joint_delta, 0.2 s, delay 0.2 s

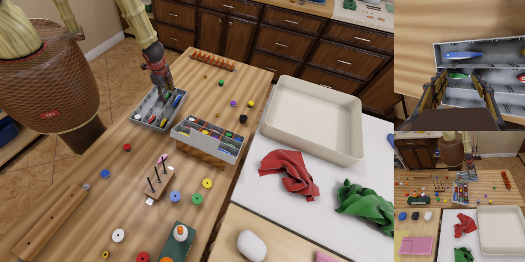R joints -67 23 61 79 48 17 -22, 173 493 35, -17 17 -97, 67 -71 -24, 66. Torso joints 420. Base. Camera 880 291 707, -52 29 -81, 43 90 5

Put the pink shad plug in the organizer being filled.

R498493515487524507479500 B500500500
